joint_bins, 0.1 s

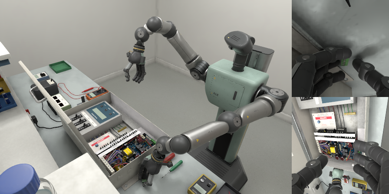R joints 157 38 -131 82 -80 39 -51, 585 -318 348, 39 10 -92, -92 4 -39, 42, tips 0 -30 145, 23 29 147, 0 29 147, -23 29 147. L joints 88 -7 -40 12 -70 -42 -34, 787 10 17, 33 -20 -92, 57 82 3, 20, tips 0 29 145, 23 7 134, 0 -8 146, -23 2 139. Torso joints 542. Camera 1138 431 874, -54 -62 -57, -75 66 -1

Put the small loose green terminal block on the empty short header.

128 128 128 128 128 128 128 85 128 128 128 128 128 128 128 128 128 128 128 128 126 132 124 138 120 130 138 45 128 128 128 128 128 128 128 128 128 128 128 128 128
